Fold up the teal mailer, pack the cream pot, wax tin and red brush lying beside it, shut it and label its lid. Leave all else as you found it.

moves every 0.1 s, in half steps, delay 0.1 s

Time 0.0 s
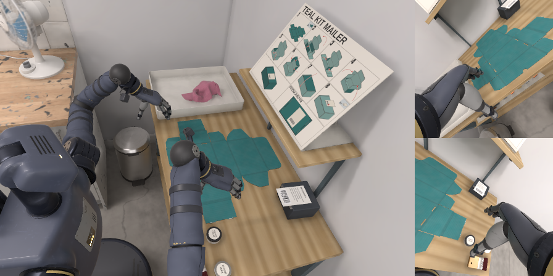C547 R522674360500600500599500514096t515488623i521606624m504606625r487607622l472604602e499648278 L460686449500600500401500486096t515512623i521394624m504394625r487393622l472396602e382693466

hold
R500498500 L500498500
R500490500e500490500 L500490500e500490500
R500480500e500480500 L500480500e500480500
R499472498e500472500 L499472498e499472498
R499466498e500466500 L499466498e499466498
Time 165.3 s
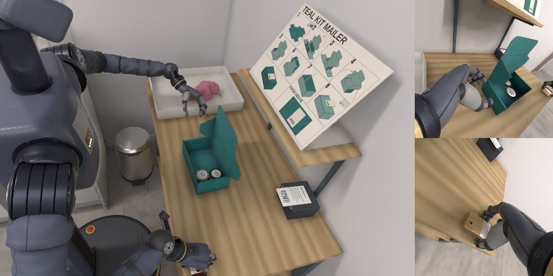C547 R511726321504599487597500524050t515514624i524578625m506579625r490541566l479539560e436673257 L501692465506557418400500492045t515483625i521423625m504423626r488422621l472421609e395656495

Rt500504500i500495500m500495500
Rt500499500i500495500m500499500
Rt500503500i500499500m500498500
Rt501510499i500497499m500496499r500500498l500500498
Rt501516498i499495499m500494498r500500497
Ri499494499m500493498r500500497l501500497
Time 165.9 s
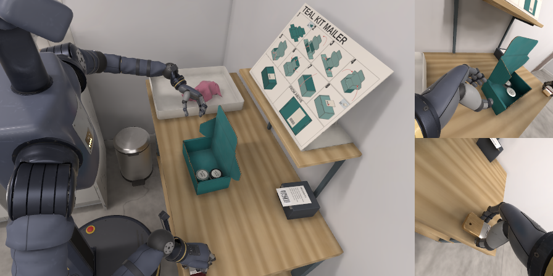C547 R511726321504599487597500524045t515516624i524575625m506576626r490541565l479539558e436673257 L501692465506557418400500492045t515483625i521423625m504423626r488422621l472421609e395656495

Rt501515498i499492499m500492498r500500497
Rr500500497l501500498
Rr500500497l500500498
Rr500500497l500500498
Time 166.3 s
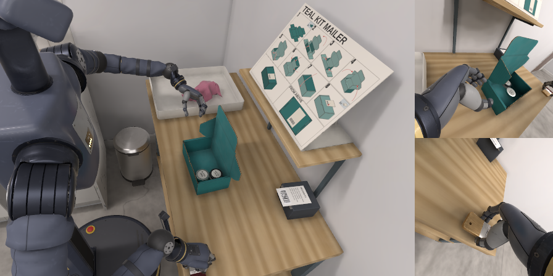C547 R511726321504599487597500524044t515516624i523575625m507576625r490540561l479539556e436673257 L501692465506557418400500492045t515483625i521423625m504423626r488422621l472421609e395656495

hold
Rr500501497l500501498
R500498500
R500488500
R499472503500498500500r500501499l500501499
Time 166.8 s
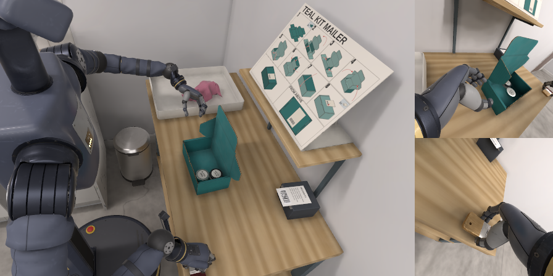C547 R511725321503599487597500524044t515516624i523575625m507575625r490541557l479540552e436673257 L501692465506557418400500492045t515483625i521423625m504423626r488422621l472421609e395656495

R502446517500496500500
R500424534500492500500e539498502
R483422552500482500500r499501499l500501499
R467436565498470501500
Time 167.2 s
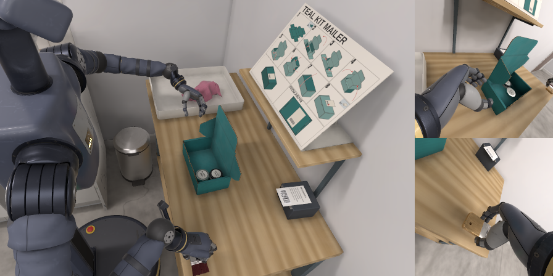C547 R509711328505599487595499531044t515516624i523574625m507575625r490542557l478542551e443672257 L501692465506557418400500492045t515483625i521423625m504423626r488422621l472421609e395656495

R462448573499466503500
R467456574501464502500
R482468573500464500500
R499480571500464500500
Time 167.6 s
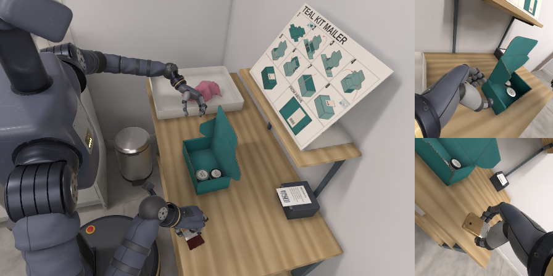C547 R503702344508599488584500555044t515516624i523574625m507575625r489543556l478542551e451676264 L501692465506557418400500492045t515483625i521423625m504423626r488422621l472421609e395656495

R513490570501464502500
R519494569503464501500
R519496569502464499500
R519494569502464499500
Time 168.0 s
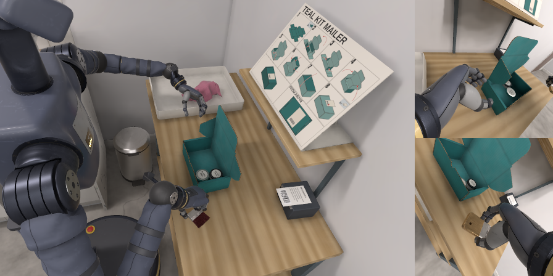C547 R506700357510599491569500573044t515516624i523574625m507575625r489543556l478542551e459679271 L501692465506557418400500492045t515483625i521423625m504423626r488422621l472421609e395656495

R519494569500464500500
R519494569500464500500
R519496569503464501500
R517496570503464501500
